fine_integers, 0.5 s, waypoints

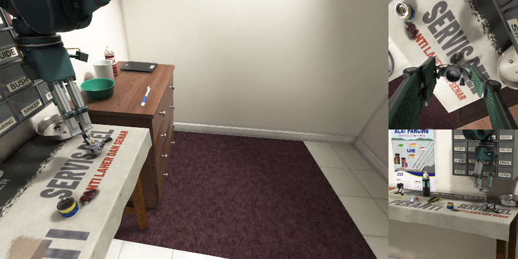R 1108 -4 156, -6 1 -100, 96 -26 -7, 70. Camera 608 302 495, 28 -76 -59, -92 -38 6
110777,-436,15624,-24559,-18762,643,7042

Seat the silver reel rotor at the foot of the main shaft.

110073,-1964,12856,-24143,-19349,934,6283
